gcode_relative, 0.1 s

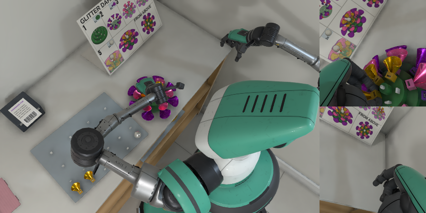R 387 -331 1032, -1 -1 -100, 100 -1 -1, 52, tips 15 1 125, 15 92 126, 6 43 74, -10 40 66, -22 39 59. L 482 7 862, 2 3 -100, -97 26 -1, 2, tips 16 -36 124, 16 -59 125, 7 -45 63, -11 -43 56, -22 -42 51. Camera 27 384 1938, 31 -32 -89, -59 -80 8

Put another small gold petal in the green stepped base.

T2 G91 G1 X0.0 Y0.0 Z0.0 A0.0 B0.0 C0.0 S0.0
T2 M100 (thumb) -1.0 5.0 2.0
T2 M100 (index) -1.5 -5.4 2.6
